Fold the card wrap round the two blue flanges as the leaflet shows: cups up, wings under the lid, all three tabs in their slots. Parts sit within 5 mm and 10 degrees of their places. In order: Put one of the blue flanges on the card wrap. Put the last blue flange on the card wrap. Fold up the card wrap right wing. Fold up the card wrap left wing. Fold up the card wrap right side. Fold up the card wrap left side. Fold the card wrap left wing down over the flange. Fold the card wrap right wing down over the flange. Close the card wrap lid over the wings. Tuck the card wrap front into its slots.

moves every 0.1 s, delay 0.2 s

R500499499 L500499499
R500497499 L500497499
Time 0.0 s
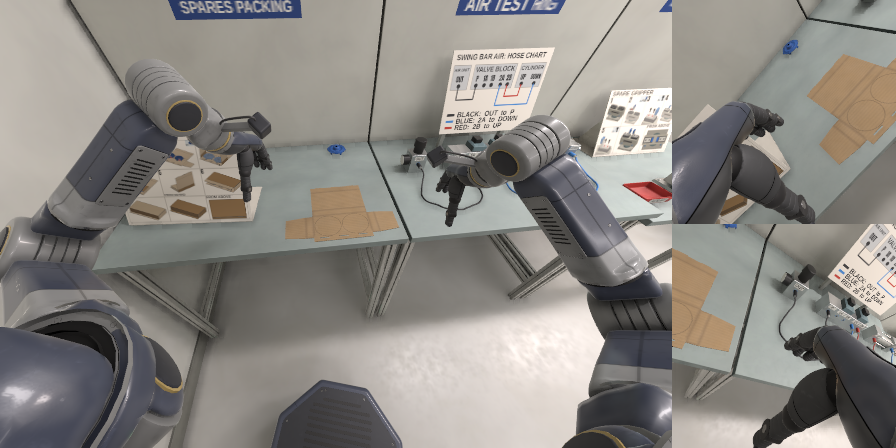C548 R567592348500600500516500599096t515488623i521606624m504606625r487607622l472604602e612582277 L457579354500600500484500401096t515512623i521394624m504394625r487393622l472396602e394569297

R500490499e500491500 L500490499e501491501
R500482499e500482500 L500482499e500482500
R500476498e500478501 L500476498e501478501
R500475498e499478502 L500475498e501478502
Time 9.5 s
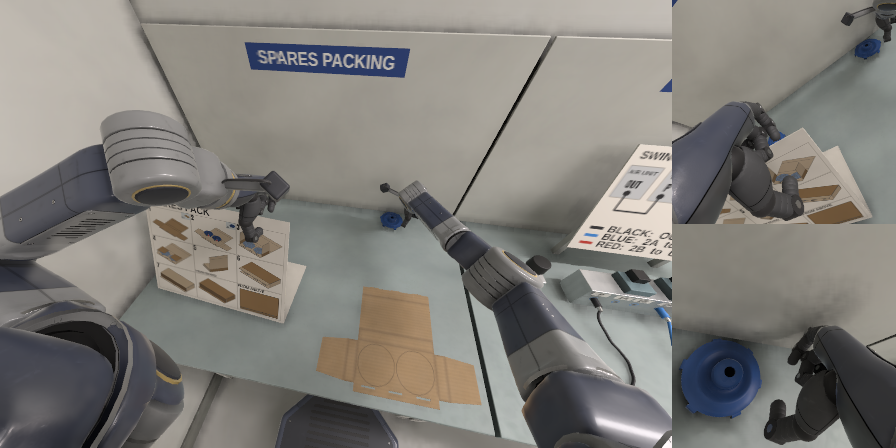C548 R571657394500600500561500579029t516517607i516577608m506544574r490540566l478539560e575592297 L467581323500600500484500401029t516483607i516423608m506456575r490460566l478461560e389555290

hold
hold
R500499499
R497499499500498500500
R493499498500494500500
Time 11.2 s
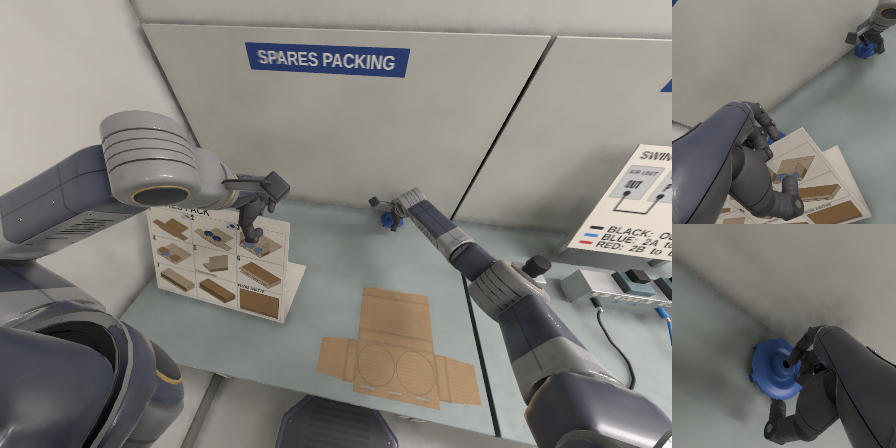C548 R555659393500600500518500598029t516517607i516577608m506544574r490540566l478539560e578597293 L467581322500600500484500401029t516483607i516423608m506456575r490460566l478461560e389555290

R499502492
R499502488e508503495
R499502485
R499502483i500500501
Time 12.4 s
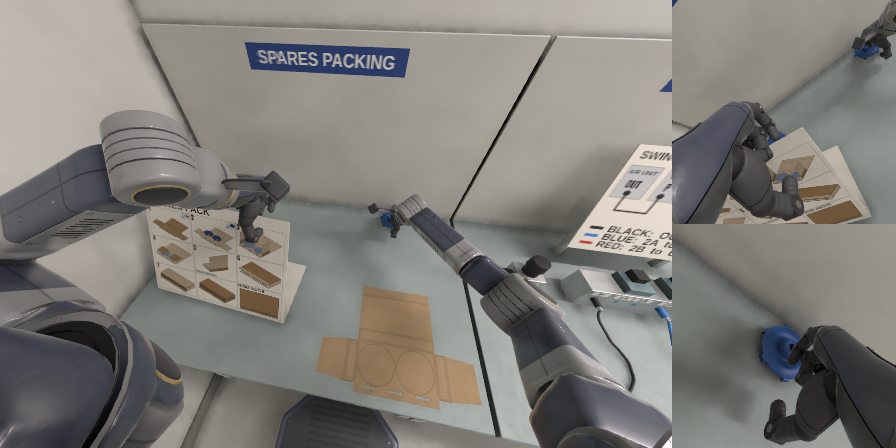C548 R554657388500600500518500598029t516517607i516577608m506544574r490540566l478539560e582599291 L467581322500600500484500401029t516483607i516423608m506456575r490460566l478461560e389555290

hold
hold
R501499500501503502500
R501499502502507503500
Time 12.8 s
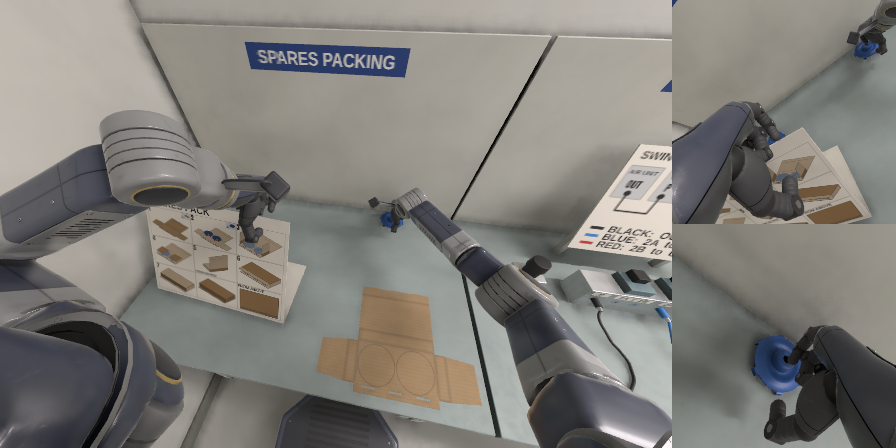C548 R554656390500600500518500598029t516517607i516577607m506544574r490540566l478539560e582598292 L467581322500600500484500401029t516483607i516423608m506456575r490460566l478461560e389555290

R502500503503512504500
R502500503504516505500
R502499503504517506500
R502498504504517507500e494498504
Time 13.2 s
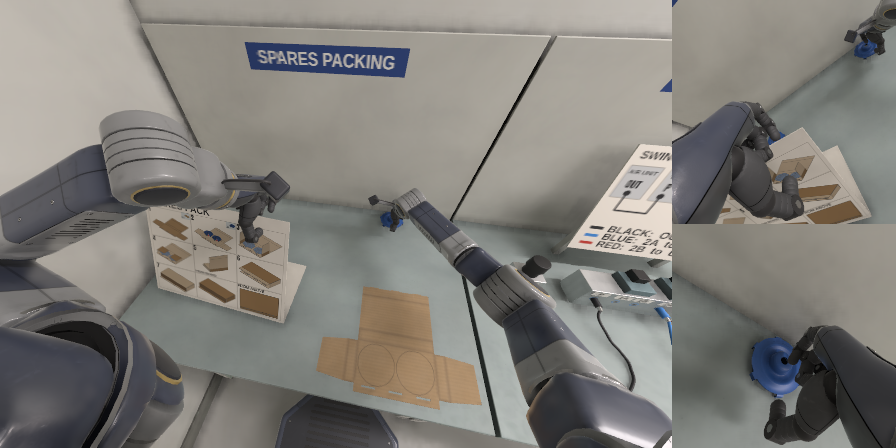C548 R555656392495600504531498595029t516517607i516577607m506544574r490540566l478539560e580599292 L467581322500600500484500401029t516483607i516423608m506456575r490460566l478461560e389555290

R502498504504517506500
R502498504504517506500
R501499504504517506500
R501500504504517506500
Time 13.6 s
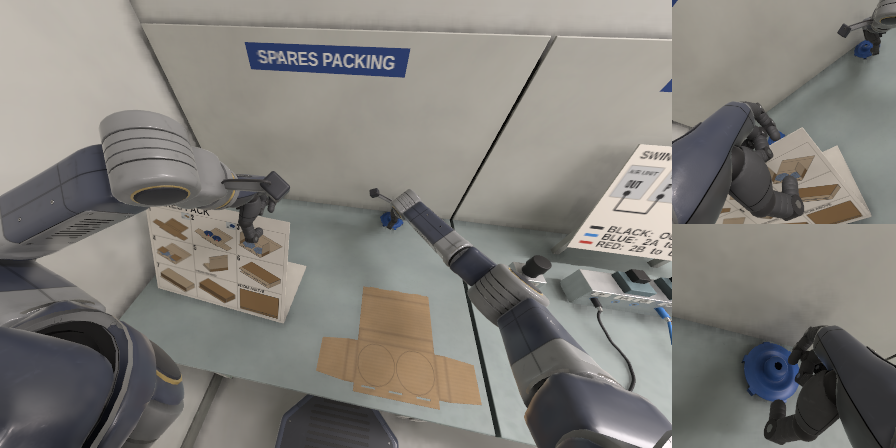C548 R555656394488599512555497583029t516517607i516577607m506544574r490540566l478539560e578599293 L467581322500600500484500401029t516483607i516423608m506456575r490460566l478461560e389555290

R503500508504517506500
R503501511504515506500
R502506509503511504500
R501510505502507502500
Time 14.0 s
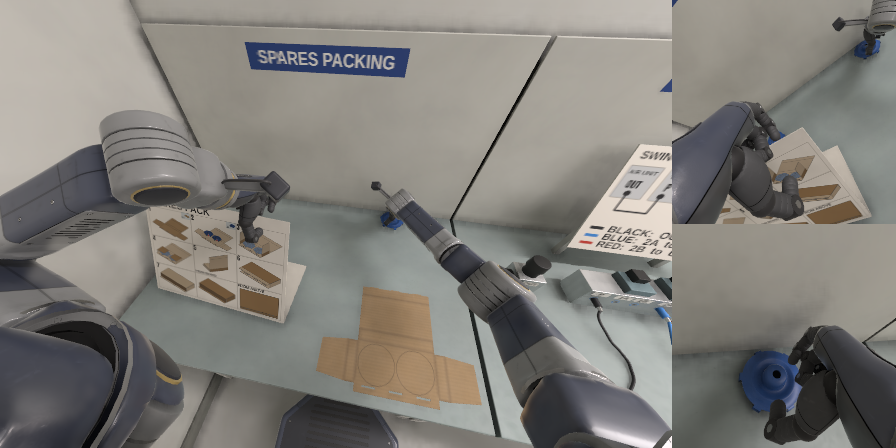C548 R556656398482596522575499566029t516517607i516577607m506544574r490540566l478539560e572597296 L467581322500600500484500401029t516483607i516423608m506456575r490460566l478461560e389555290

R501512501
R501513499
R501509498
R500502498500500500500
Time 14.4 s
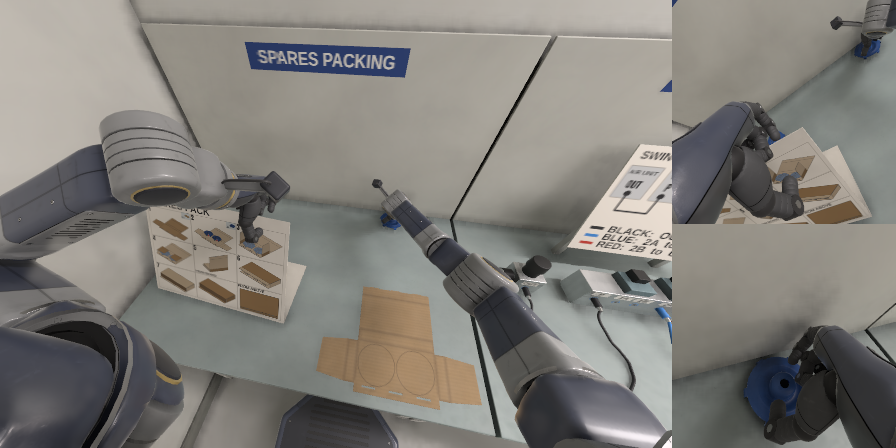C548 R556661401482595525580500559029t516517607i516577607m506544574r490540566l478539560e566597297 L467581322500600500484500401029t516483607i516423608m506456575r490460566l478461560e389555290

hold
hold
Rt500504500i500496501
Rt501512500i501488501
R501500499
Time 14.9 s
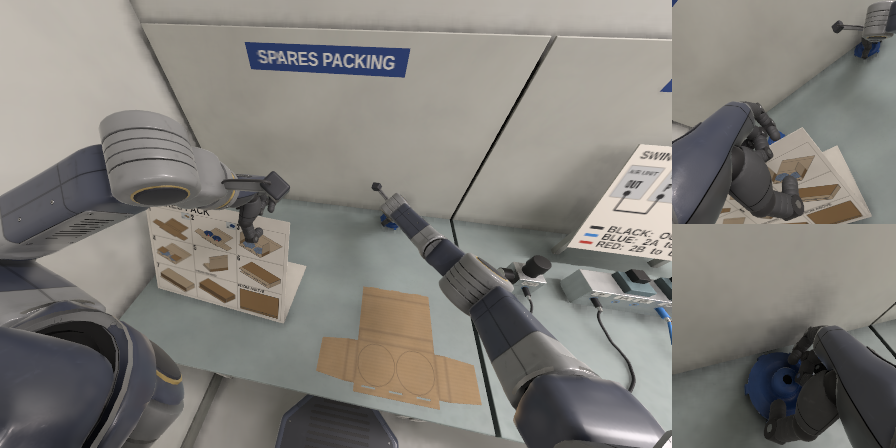C548 R556663401482595525580500560028t516517607i516577607m506544574r490540566l478539560e566597297 L467581322500600500484500401029t516483607i516423608m506456575r490460566l478461560e389555290

Rt501509500i501490500
Rt500502500i500499499
Rt500495499i501497498m500500499r500500499l501500499
Rt500498498i501494497m500500497r500500497l501500497
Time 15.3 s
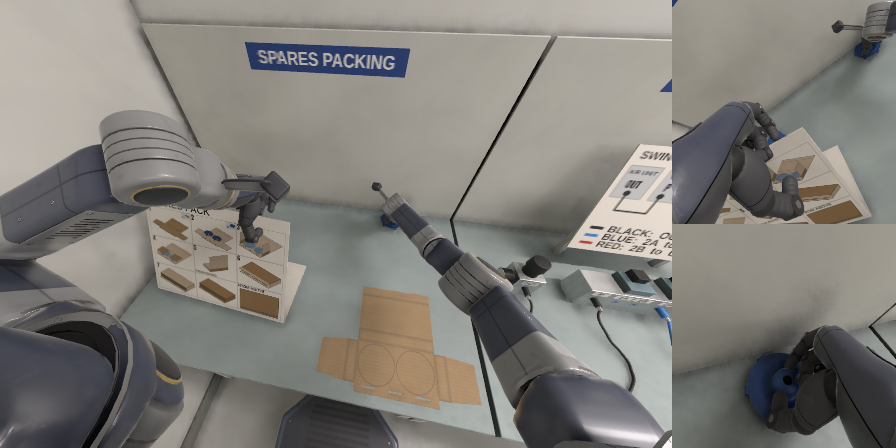C548 R556663401482595525580500560015t517526607i517568609m506544574r490540566l478539560e565596297 L467581322500600500484500401029t516483607i516423608m506456575r490460566l478461560e389555290

Rt500500498i501493497
Rt500502499m500500497r500500497l501500497
Rt500505499i501493498m500500497r500500497l501500497
Rt500505499m500500497r500500497
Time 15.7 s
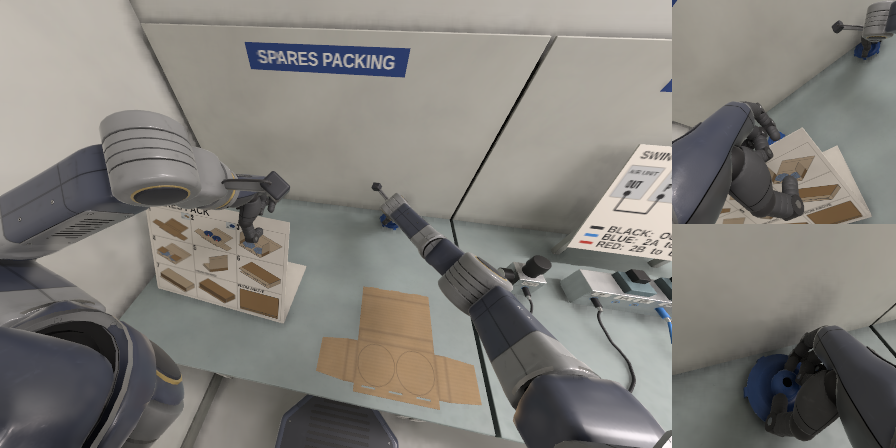C548 R556663401482595525580500560016t517523606i517566607m506544571r490540563l479539557e565597297 L467581322500600500484500401029t516483607i516423608m506456575r490460566l478461560e389555290

Rm500500497r500500497l500500498
Ri501492497m500500497r500500497l500500498
R501500498
Rm500500497r500501498l500501498
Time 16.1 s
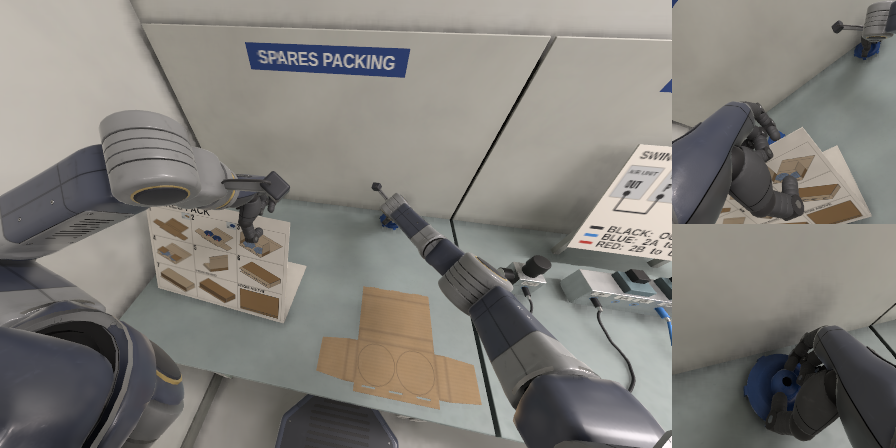C548 R556663401482595525580500560015t517524607i517566608m506544567r490539560l479539554e565597297 L467581322500600500484500401029t516483607i516423608m506456575r490460566l478461560e389555290

hold
Rm500500497r500501498
hold
Rm500501498r499501499l500501499e493504499
Re490507497
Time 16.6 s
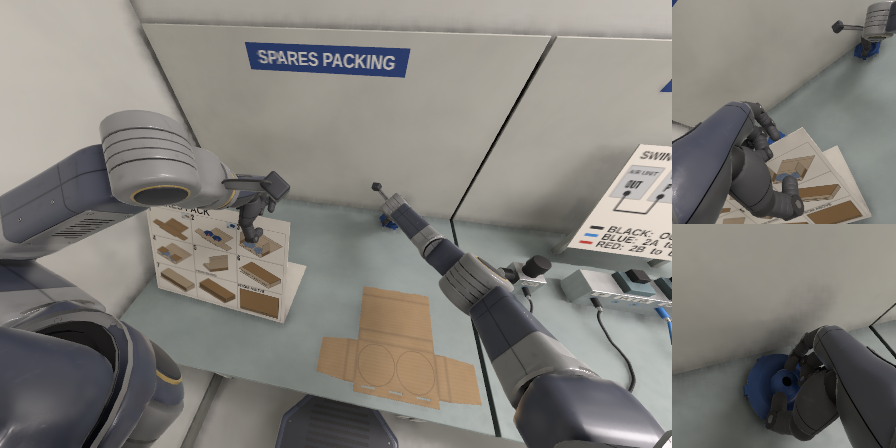C548 R556663401482595525580500560015t517525607i517566608m506544563r490540557l479540552e566597297 L467581322500600500484500401029t516483607i516423608m506456575r490460566l478461560e389555290

Re490507497
Rr500502499l500501499e490506498
Re490505498
Re490504498
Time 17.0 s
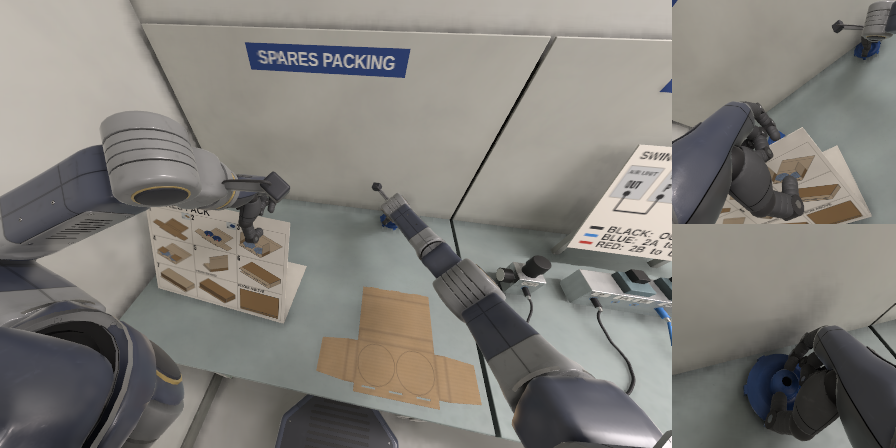C548 R556663401482595525580500560016t517525607i517566608m506545562r490541557l478541551e562600296 L467581322500600500484500401029t516483607i516423608m506456575r490460566l478461560e389555290

Re489504499
Re489503499
hold
R500499498e494501500
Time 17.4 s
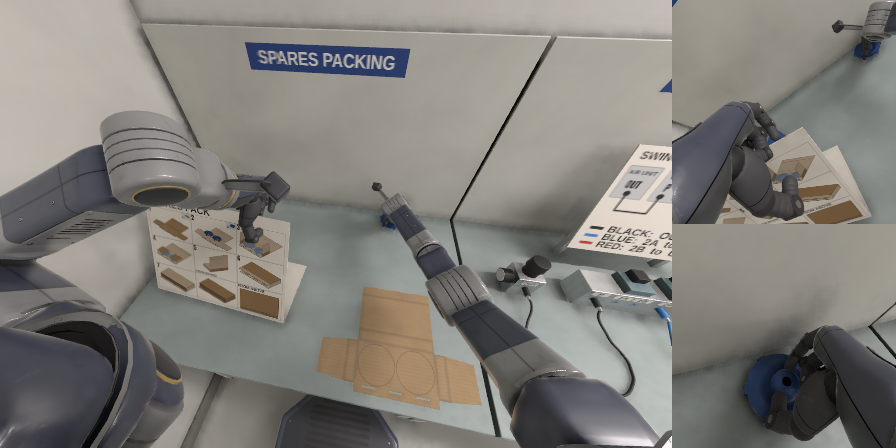C548 R556663401482595525580500560016t517525607i517566608m506545562r490543556l478542551e558602294 L467581322500600500484500401029t516483607i516423608m506456575r490460566l478461560e389555290

R500497498
R500494499
R501489499
R501479496
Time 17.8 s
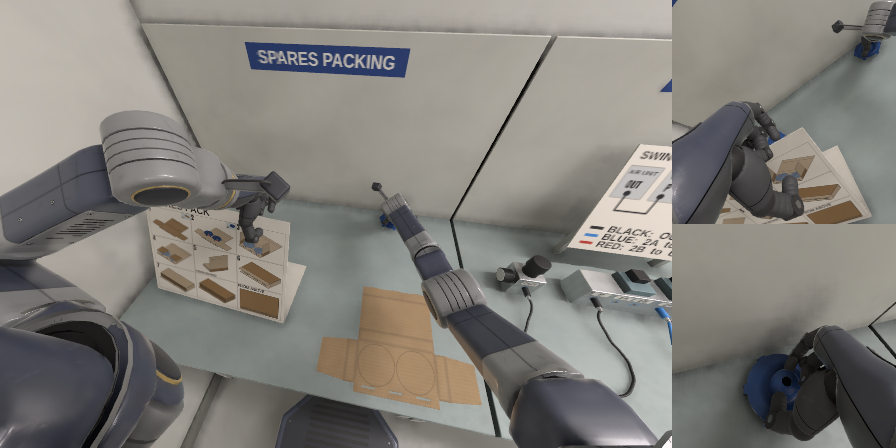C548 R556662400482595525580500560016t517525607i517566608m506545562r490543556l478542551e557603294 L467581322500600500484500401029t516483607i516423608m506456575r490460566l478461560e389555290

R499475491
R495481477500496500500
R492490463500493500500
R490497454500491500500
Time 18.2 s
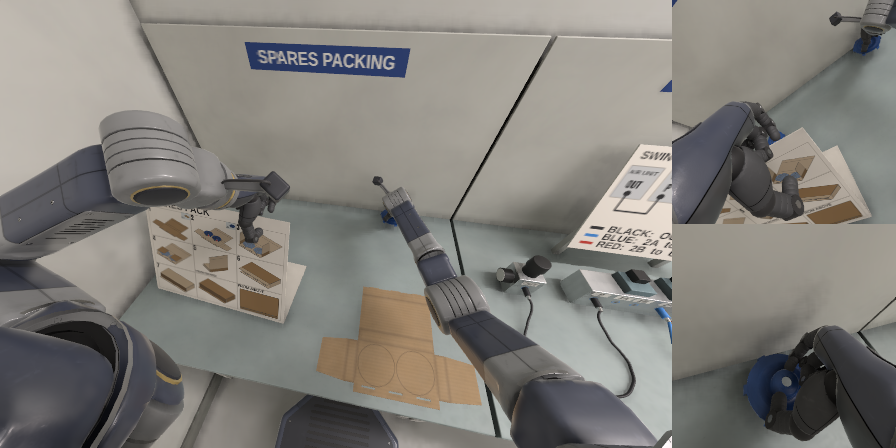C548 R555654396481595525579500561016t517525607i517566608m506545562r490543556l478542551e560610288 L467581322500600500484500401029t516483607i516423608m506456575r490460566l478461560e389555290

R489499450500490501500
R489500448500490501500
R488500448499490500500
R487501448499490500500
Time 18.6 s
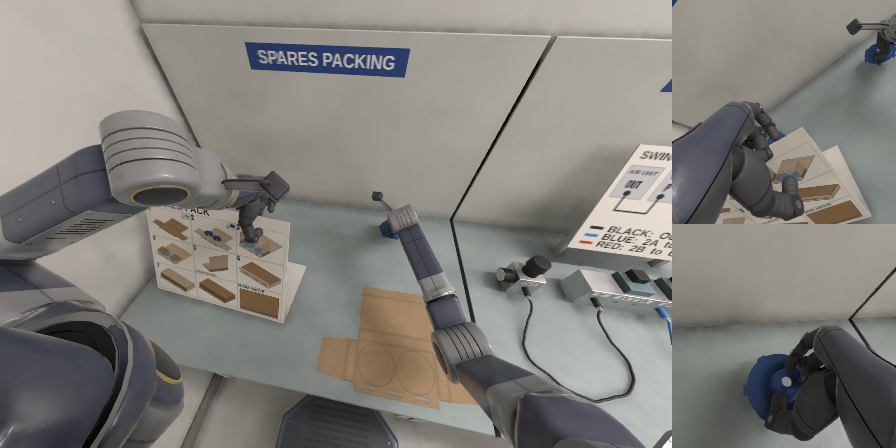C548 R550653375477595523570500572016t517525607i517566608m506545562r490543556l478542551e563625270 L467581322500600500484500401029t516483607i516423608m506456575r490460566l478461560e389555290

R488501448500490500500
R488501447500490500500
R488501447499490500500
R487501448499490500500t498504497i502491496
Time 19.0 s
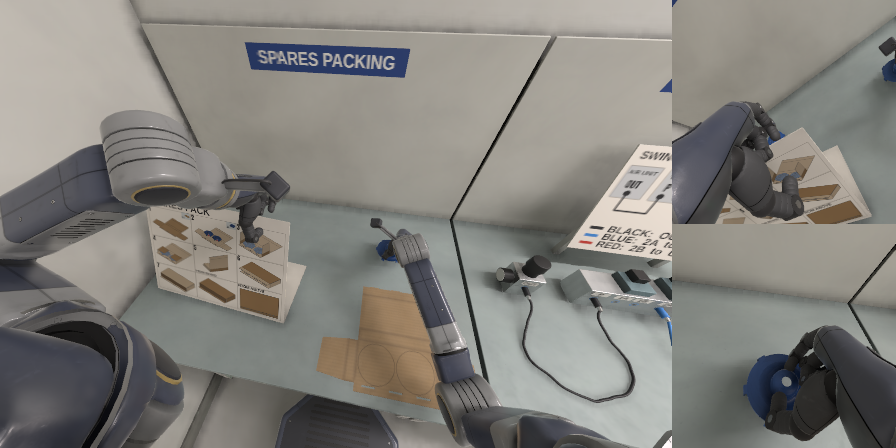C548 R545653355475595520560499580016t517525607i517566608m506545562r490543556l478542551e562632254 L467581322500600500484500401029t516483607i516423608m506456575r490460566l478461560e389555290

R487501448500490500500
R488501448500490500500
R488500448500490500500
R488500448499490500500
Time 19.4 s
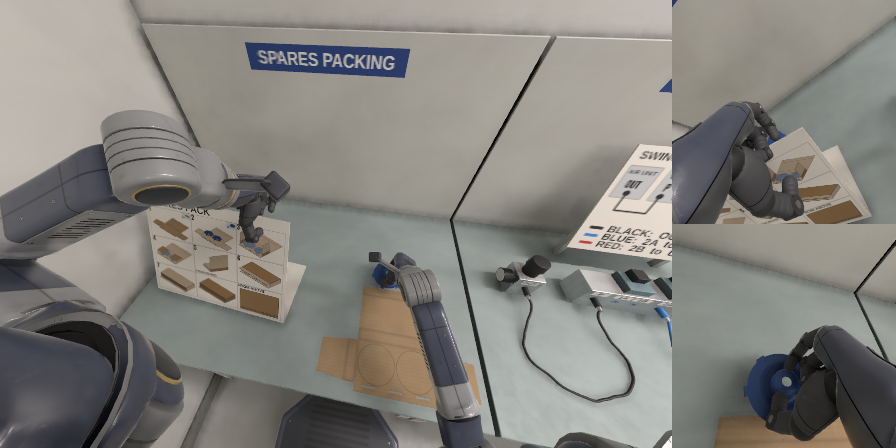C548 R540653332473595516548499588016t517525607i518566609m506545562r490543556l478542551e557635232 L467581323500600500484500401029t516483607i516423608m506456575r490460566l478461560e389555290

R488501448499490500500
R488501449500490501500
R488500449500490501500e489473444
R488500448500491500500e494467445
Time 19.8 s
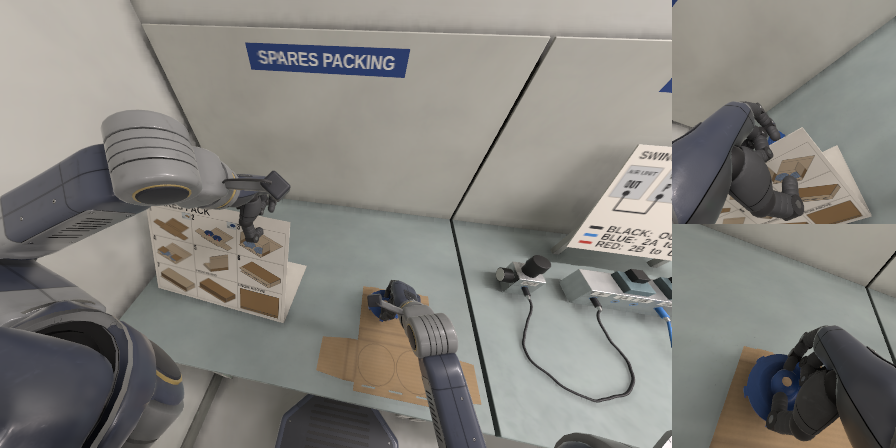C548 R534654307471595510532499595016t516525607i518566609m506545562r490543556l478542551e550628202 L467581323500600500484500401029t516483607i516423608m506456575r490460566l478461560e389555291

R488501448500491500500
R489503453500491500500
R491507461500492500500
R495513475
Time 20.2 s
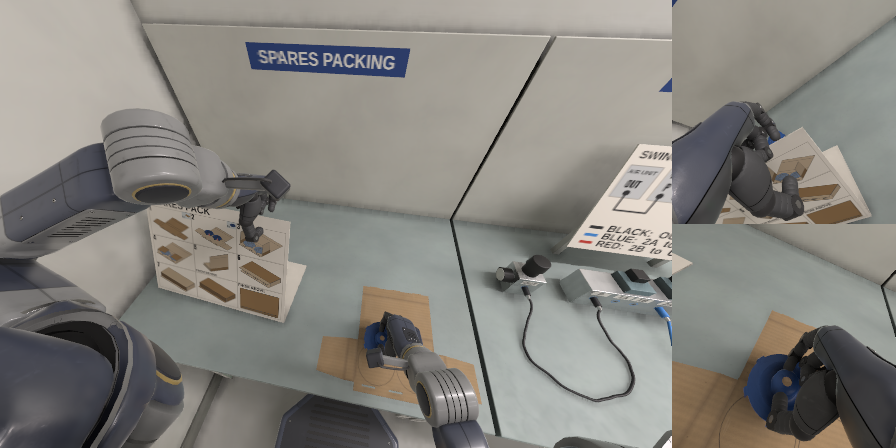C548 R528654285470595507519499598016t516525607i518566609m506545562r490543556l478542551e551611178 L467581323500600500484500401029t516483607i516423608m506456575r490460566l478461560e389555291

R498518489499498500500
R500517497
R500511500
R500505500
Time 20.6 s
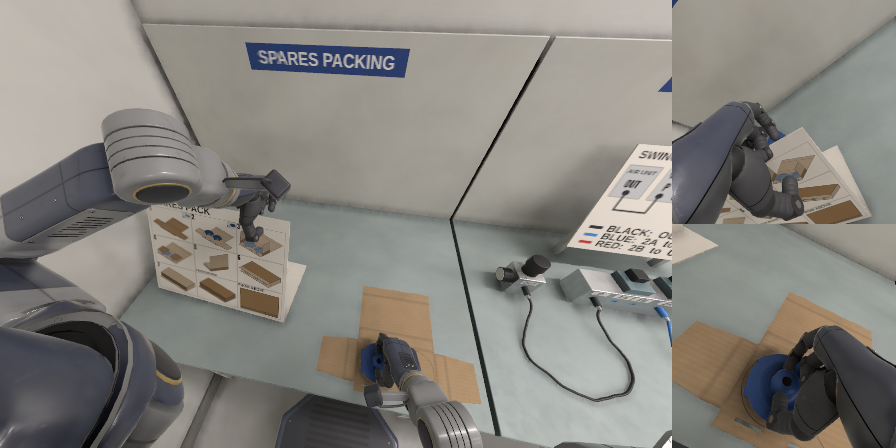C548 R527661279470595505514500599016t516525607i518566609m506545562r490543556l478542551e553606173 L467581323500600500484500401029t516483607i516423608m506456575r490460566l478461560e389555291

hold
hold
hold
R500500498500501500500
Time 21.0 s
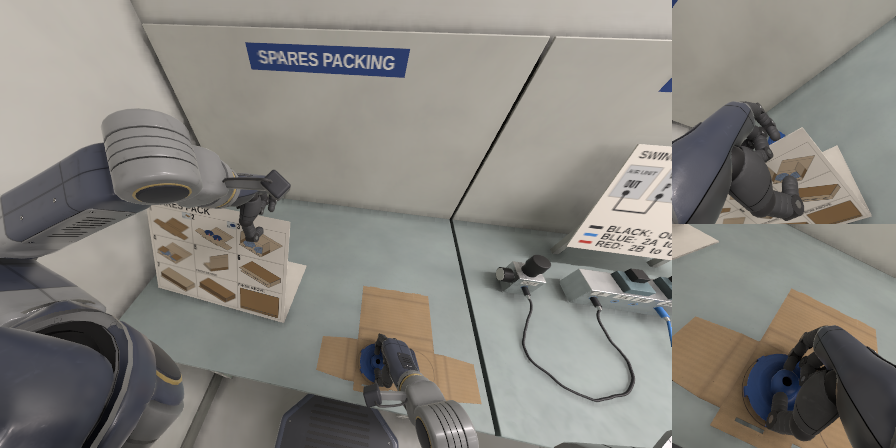C548 R527662279470595505514500599016t516525607i518566608m506545562r490543556l478542551e553606174 L467581323500600500484500401029t516483607i516423608m506456575r490460566l478461560e389555291

R499499498500502501500
R498500499500502501500
R498501499500502500500
R499501499
hold
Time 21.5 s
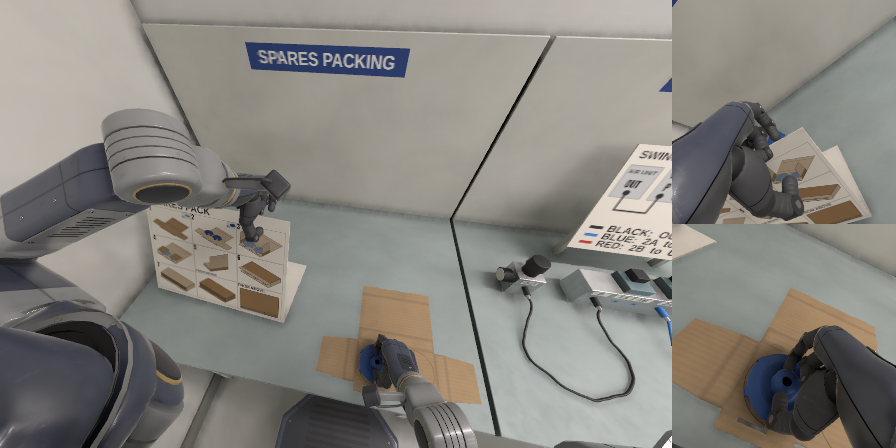C548 R526662279469595506517500599016t516525607i518566608m506545562r490543556l478542551e551605173 L467581323500600500484500401029t516483607i516423608m506456575r490460566l478461560e389555291

hold
R501499499
hold
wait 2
R500500500t500502499i500495498
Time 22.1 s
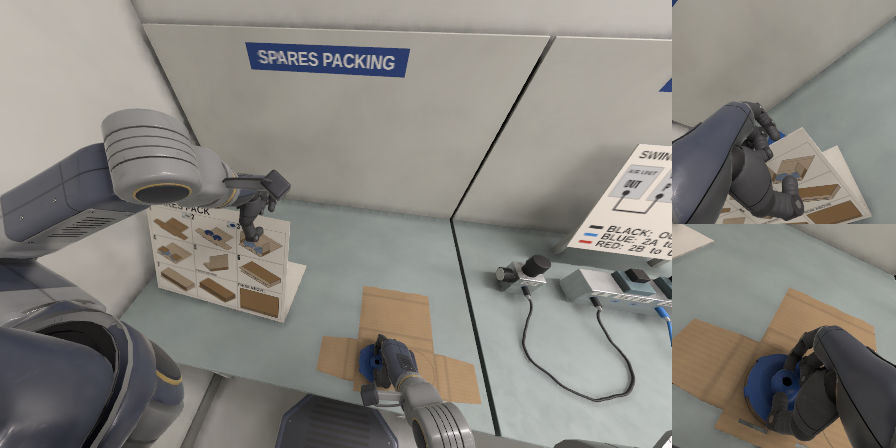C548 R526662279469595506517500598016t516525607i518566609m506545562r490543556l478542551e551605173 L467581323500600500484500401029t516483607i516423608m506456575r490460566l478461560e389555291

Rt500501500i500499500
Rt500499500i500501500
Rt499497500i500503500
Rt499495501i500504500
Rt499494500i499508500m500500502r500499501l500499501
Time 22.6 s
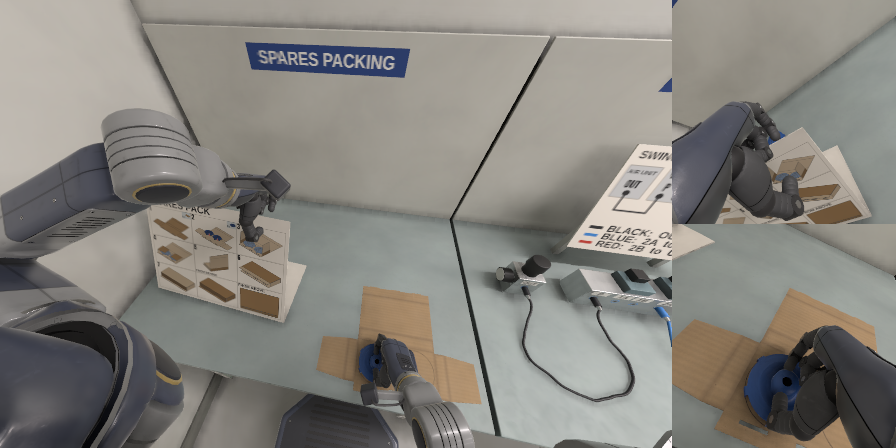C548 R526662279469595506517500598016t516525607i518567609m506545562r490543556l478542551e551605173 L467581323500600500484500401029t516483607i516423608m506456575r490460566l478461560e389555291

Rt499493500i499509499m500499506r500497503
Rt499494500m500498507r500498506l500499504
Rt499496499i499503499m500499507r500499504l501497505
Rt500497500m500500506r500500503l501498506
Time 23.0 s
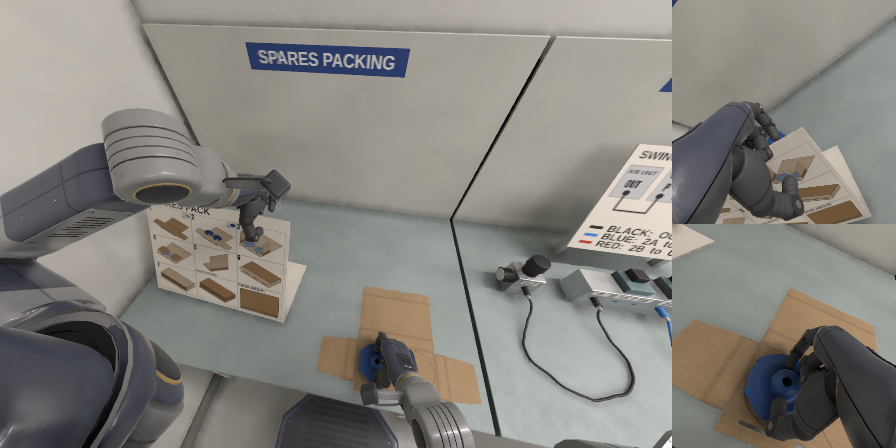C548 R526662279469595506517500598028t515517607i517576608m506544566r490541558l478541552e551605173 L467581323500600500484500401029t516483607i516423608m506456575r490460566l478461560e389555291

Rt501498499r500500502l501500503
R500500498t501499499r500500502l500501503
R500498498m500500501r500500502l500500502
R500491499t501500499m500500501r500500502l500500502
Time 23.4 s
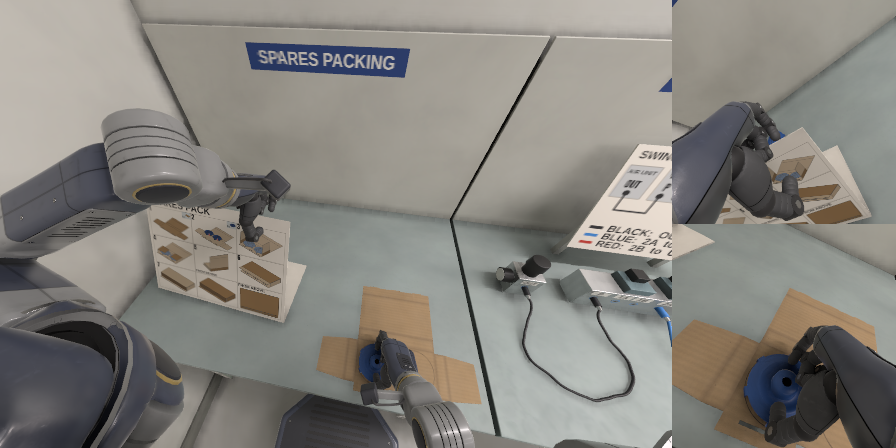C548 R526662279469595505517500598031t515515607i516577608m506543573r490540562l478539557e551605173 L467581323500600500484500401029t516483607i516423608m506456575r490460566l478461560e389555291

R501484500t500501499r500500502
R504479503t500501500r500500502
R510479508500499499500
R520481518500497498500
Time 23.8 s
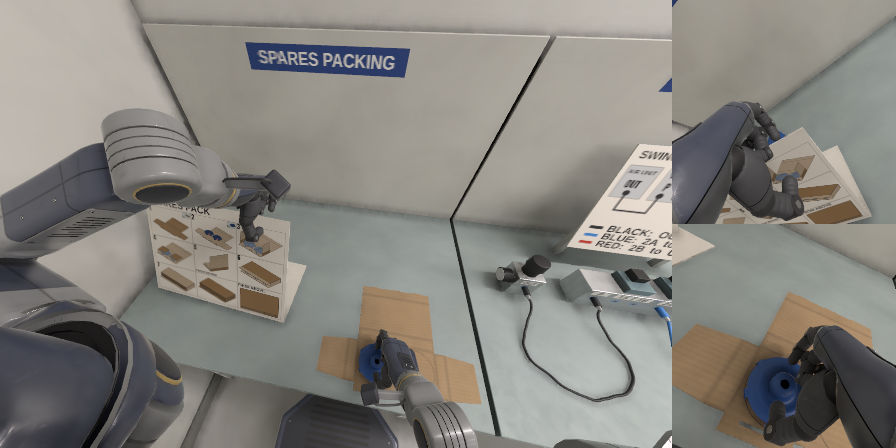C548 R526657279469595505517500598029t516516607i516577608m506543574r490540565l478539559e550605173 L467581323500600500484500401029t516483607i516423608m506456575r490460566l478461560e389555291

R528484525500495498500
R529485528500495498500
R528486526500496498500
R524489521499496498500
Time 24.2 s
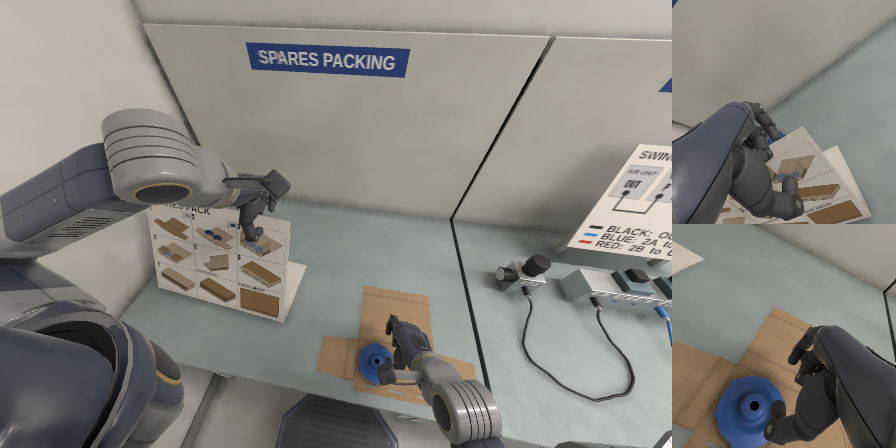C548 R535649288472596504512499599029t516516607i516577608m506543574r490540566l478539560e554618186 L467581323500600500484500401029t516483607i516423608m506456575r490460566l478461560e389555291

R517492515499497498500
R508496507
hold
hold
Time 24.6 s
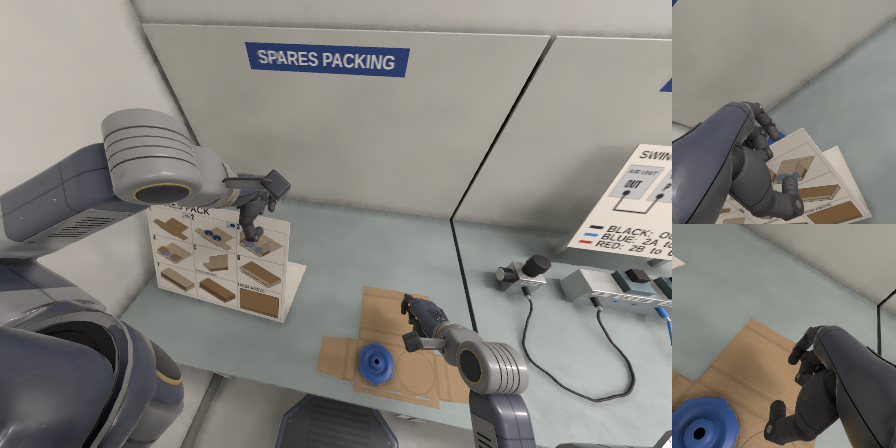C548 R544645296474597502507500600029t516516607i516577608m506543574r490540566l478539560e553626198 L467581323500600500484500401029t516483607i516423608m506456575r490460566l478461560e389555291

hold
hold
R500499501501500501500
R498497505502500502500
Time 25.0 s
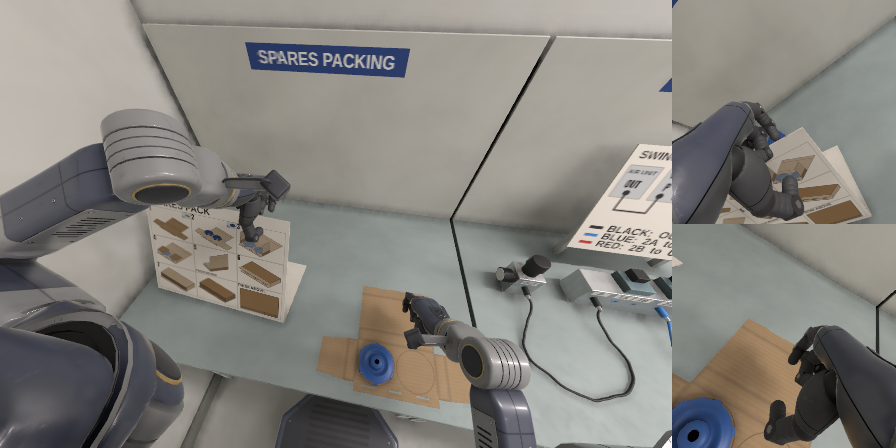C548 R544645296474597502507500600029t516516607i516577608m506543574r490540566l478539560e553626198 L467581323500600500484500401029t516483607i516423608m506456575r490460566l478461560e389555291

R496495509503500503500e495504509
R494493514504499504500e493506514
R493491519505498505500e494508519
R493488523506498505500e495509523
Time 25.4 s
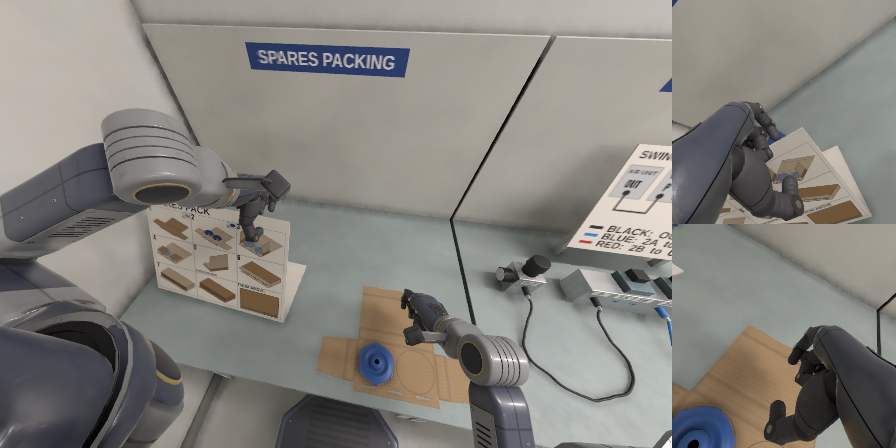C548 R543643300471596505507497600029t516516607i516577608m506543574r490540566l478539560e552628202 L467581323500600500484500401029t516483607i516423608m506456575r490460566l478461560e389555291

R495484526507498505500e496510527
R497481530509497505500e498510531
R499478532510496505500e502509534
R503475534510496503500e507508536
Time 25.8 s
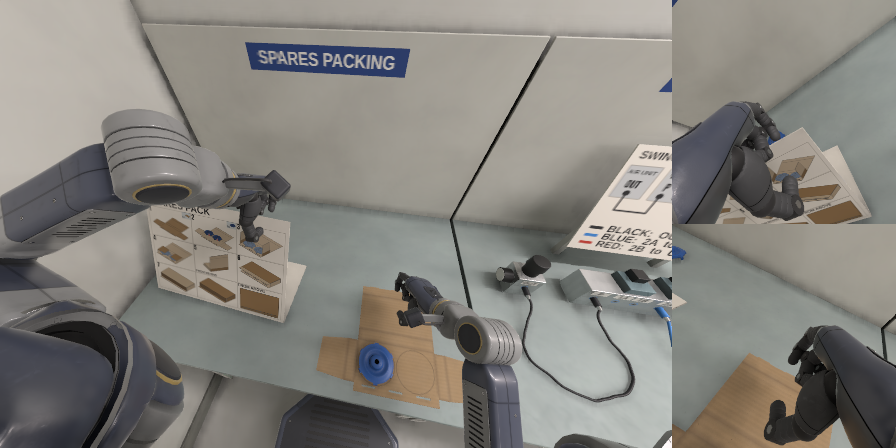C548 R540637311463592513504488599029t516516607i516577608m506543574r490540566l478539560e550632214 L467581323500600500484500401029t516483607i516423608m506456575r490460566l478461560e389555291

R507474534511496501500e512506538
R513473533511495500500e518504538
R518473531510495498500e525501537
R524474528509495495500e532497534
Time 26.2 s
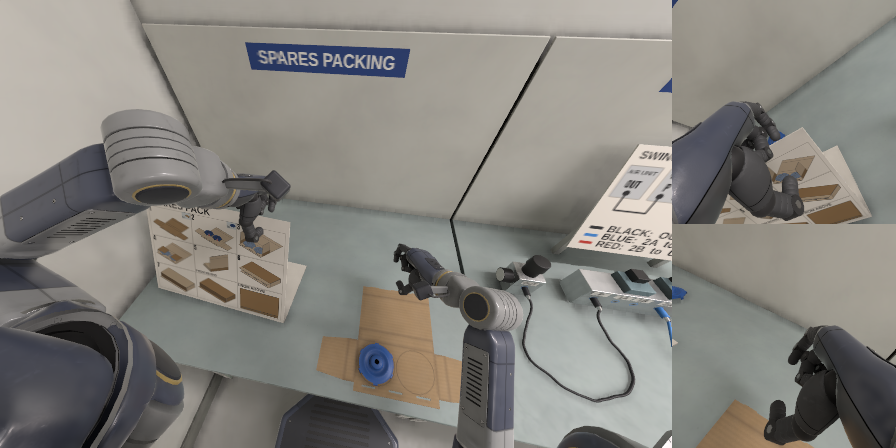C548 R541626327459588524498473596029t516516607i516577608m506543574r490540566l478539560e556635230 L467581323500600500484500401029t516483607i516423608m506456575r490460566l478461560e389555291

R529477524508495494500e538494530
R534480519506495492500e544490524
R539484514504496491500e548485516
R542489508501497491500e550481508
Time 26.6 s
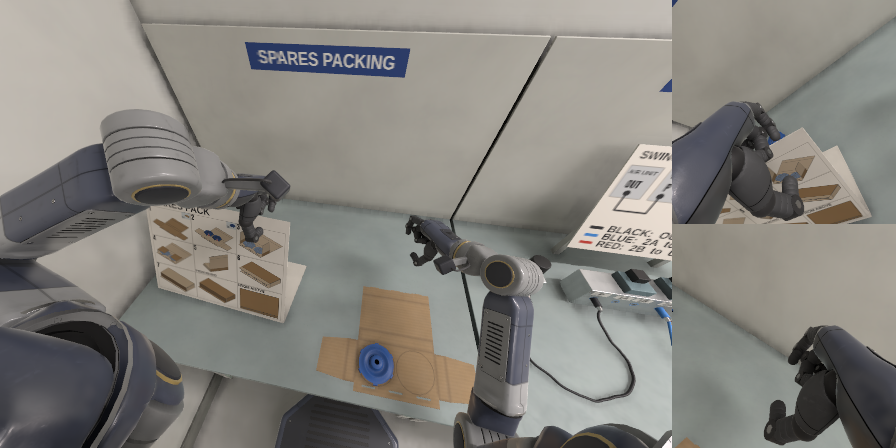C548 R550617338463587531489463592029t516516607i516577608m506543574r490540566l478539560e567634241 L467581323500600500484500401029t516483607i516423608m506456575r490460566l478461560e389555291

R544494502499497492500e551478500
R546498496497498492500e550475492
R547502490495499493500e547473484
R547506484493501495500e543471478
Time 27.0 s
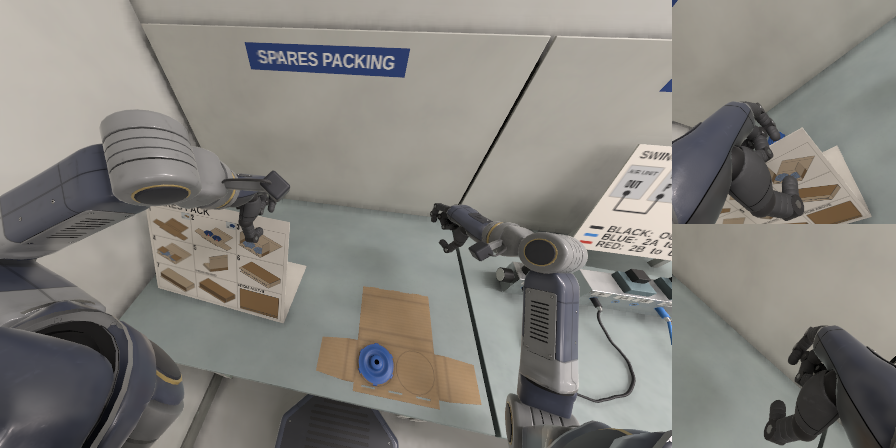C548 R571612342474592530478464591029t516516607i516577608m506543574r490540566l478539560e595623244 L467581323500600500484500401029t516483607i516423608m506456575r490460566l478461560e389555290

R548508480491502496500e538469474
R547510476490503497500e533469471
R545511472490505499500e527470469
R543511470491506499500e521471469
